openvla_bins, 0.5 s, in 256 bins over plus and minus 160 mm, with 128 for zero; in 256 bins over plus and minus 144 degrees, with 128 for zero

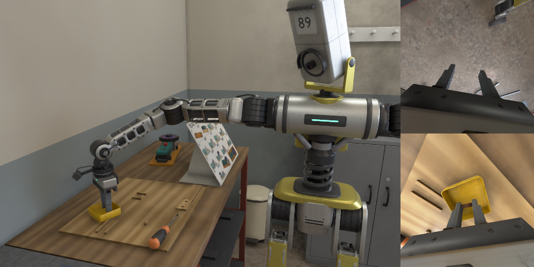R -329 256 1116, 1 96 27, -59 -21 77, 23. L 553 259 651, 1 96 27, 75 -19 64, 55. Base. Camera 584, -1 -96 -27

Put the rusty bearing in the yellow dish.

128 133 129 128 128 128 0 128 128 128 128 128 128 128 128 128 128
